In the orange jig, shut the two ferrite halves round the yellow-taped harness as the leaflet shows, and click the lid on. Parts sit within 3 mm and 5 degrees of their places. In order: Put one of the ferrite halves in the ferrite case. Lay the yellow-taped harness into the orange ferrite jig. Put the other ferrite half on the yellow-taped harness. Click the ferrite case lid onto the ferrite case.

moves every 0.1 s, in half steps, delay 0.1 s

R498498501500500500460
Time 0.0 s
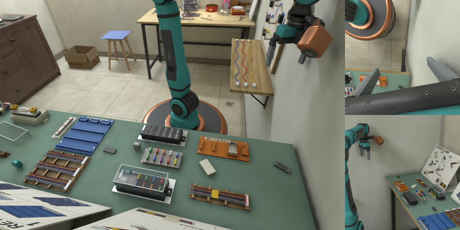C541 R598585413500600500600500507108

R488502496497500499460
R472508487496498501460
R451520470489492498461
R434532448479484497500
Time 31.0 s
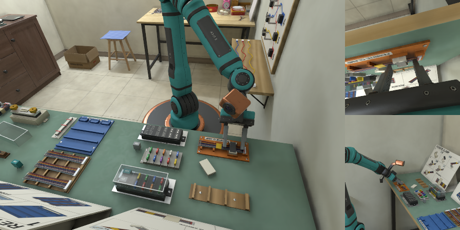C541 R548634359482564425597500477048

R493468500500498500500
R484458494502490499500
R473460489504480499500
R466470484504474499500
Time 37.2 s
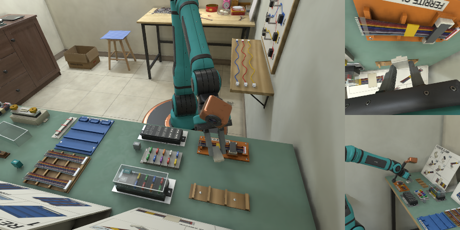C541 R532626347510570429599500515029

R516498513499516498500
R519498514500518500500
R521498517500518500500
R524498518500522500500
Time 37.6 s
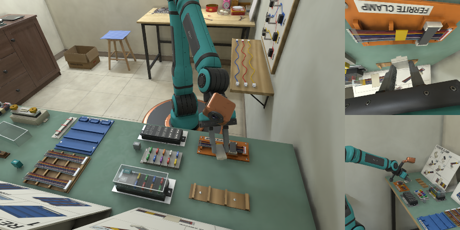C541 R535626349504570428600500505029

R526498521500524500500
R531500525500528500500
R537502531500530500500
R541506533500530500500
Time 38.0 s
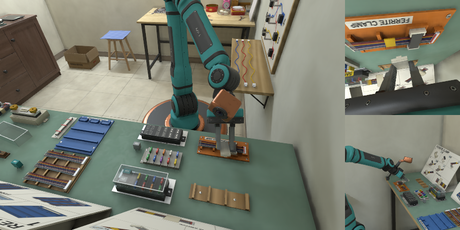C541 R541627354492570429599500488029

R543512532500524500500
R536514526500516500500
R525514520
R512510511
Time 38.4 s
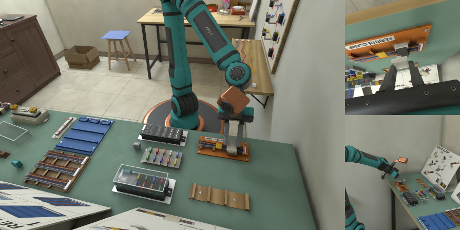C541 R547629358483569430597500477029

hold
hold
hold
hold
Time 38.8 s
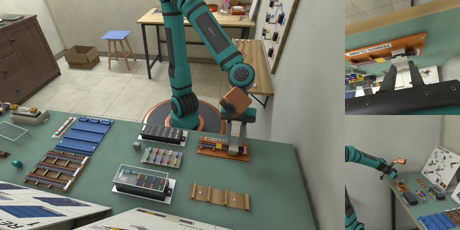C541 R548630359483570430597500477029

R499500503
R499504503
R499508503
R501510502
R501510502
R501510502
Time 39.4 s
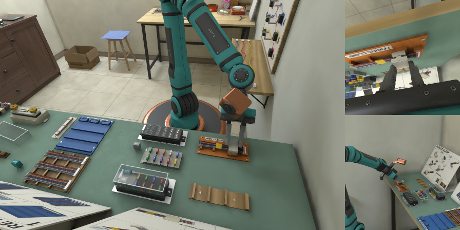C541 R548632359483570430597500477029

R499510503
R498510501
R498510501
R498510501
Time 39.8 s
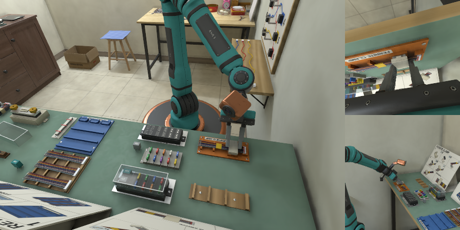C541 R548633359484569430597500477029

R498512501
hold
R498504501
R498498501
R498496501
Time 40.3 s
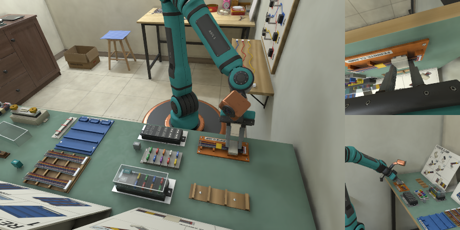C541 R548633359484569430597500477029

R498494501
hold
R501494502
hold
